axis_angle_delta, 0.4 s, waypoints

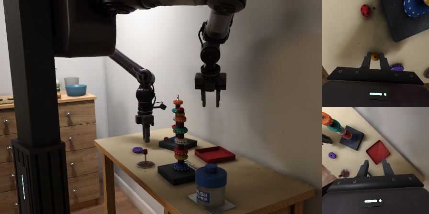R 460 -246 993, 31 21 -93, 57 -82 0, 40. L 416 89 789, 0 0 -100, -43 -90 0, 25. Base. Camera -467 -968 1214, 67 72 -20, 73 -68 -2

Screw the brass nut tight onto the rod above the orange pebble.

right position: 0.0 0.0 0.0; rotation: -0.03 1.00 -0.02 0.1
left position: 2.7 -3.9 14.9; gripper: 0.0
base: 0.0 0.0 0.0
